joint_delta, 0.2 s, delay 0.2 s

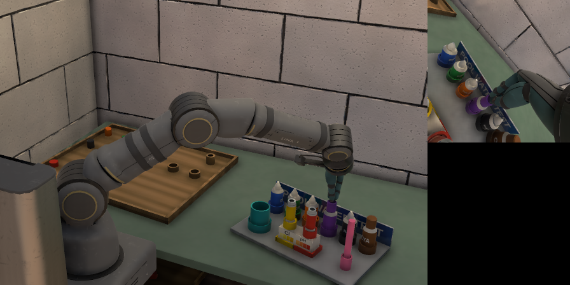R joints 58 49 7 61 31 51 -71, 469 -413 979, 0 0 -100, 100 0 0, 0, tips 13 33 105, 20 43 106, 6 44 106. Torso joints 577. Base. Camera -744 -634 1692, 82 36 -44, 41 -91 2

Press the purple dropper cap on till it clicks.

R501505502503502494495500t500506498i499497498m500497498 B500500500
